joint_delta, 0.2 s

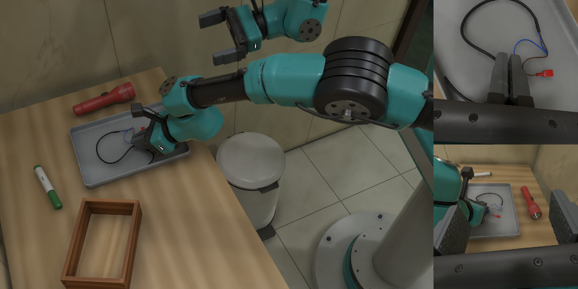R joints -1 30 134 -3 -64 145, 621 -255 243, 98 13 -13, 16 -95 26, 94. L joints -24 75 60 79 -17 91, 810 -161 34, 76 -25 -60, -31 -95 0, 2. Camera 735 524 862, -10 -61 -78, -99 16 0

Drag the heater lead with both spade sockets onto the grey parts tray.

L500500500500500500540
